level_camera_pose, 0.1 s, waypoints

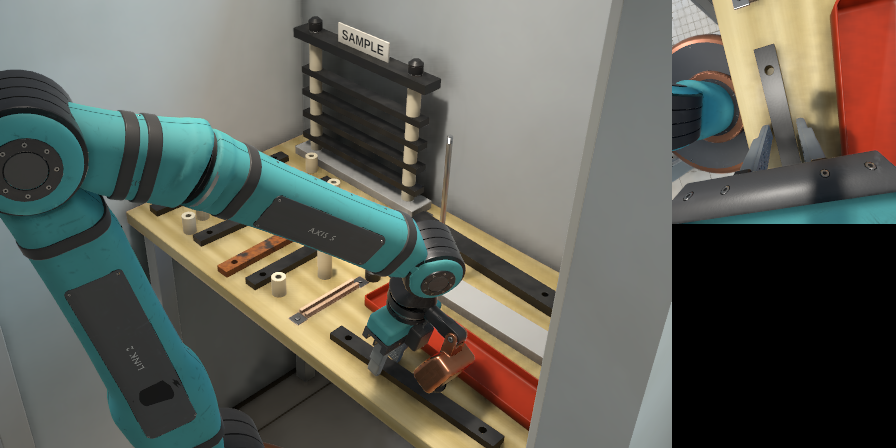R 80 926 966, -21 97 14, 71 6 70, 35. Camera 945, 0 57 82, 100 0 0
R520732491479597514571506570035

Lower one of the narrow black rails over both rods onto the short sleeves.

R520732491479597514572506570035
